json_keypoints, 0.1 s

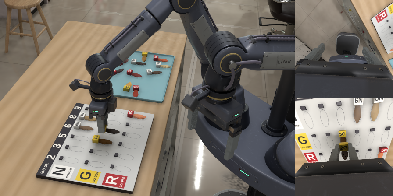R 479 -298 922, -1 0 -100, -74 -67 1, 23. L 432 109 1153, 0 0 -100, 0 -100 0, 110. Camera 952 540 1748, -49 -63 -59, -80 59 3
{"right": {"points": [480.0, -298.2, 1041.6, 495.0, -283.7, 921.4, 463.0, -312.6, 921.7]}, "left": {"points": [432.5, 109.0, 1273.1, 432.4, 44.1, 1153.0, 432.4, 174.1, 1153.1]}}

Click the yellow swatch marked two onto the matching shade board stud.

{"right": {"points": [532.1, -267.4, 1035.6, 539.3, -260.9, 915.6, 524.6, -274.5, 915.7]}, "left": {"points": [432.6, 108.9, 1273.0, 432.4, 44.0, 1152.9, 432.4, 174.0, 1153.0]}}
